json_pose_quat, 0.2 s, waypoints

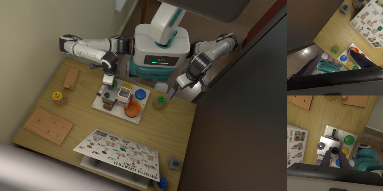R 306 -293 207, 0 0 -100, -98 18 0, 27. L 400 61 359, 0 0 -100, 50 -87 0, 128. Base. Camera 790 -243 1171, -40 13 -91, 2 99 13
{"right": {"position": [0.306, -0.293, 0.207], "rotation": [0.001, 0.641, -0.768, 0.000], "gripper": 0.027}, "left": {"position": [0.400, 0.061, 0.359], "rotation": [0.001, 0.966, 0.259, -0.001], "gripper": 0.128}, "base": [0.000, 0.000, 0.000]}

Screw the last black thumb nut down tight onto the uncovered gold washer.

{"right": {"position": [0.307, -0.293, 0.207], "rotation": [0.000, 0.580, -0.815, 0.004], "gripper": 0.020}, "left": {"position": [0.400, 0.060, 0.359]}}
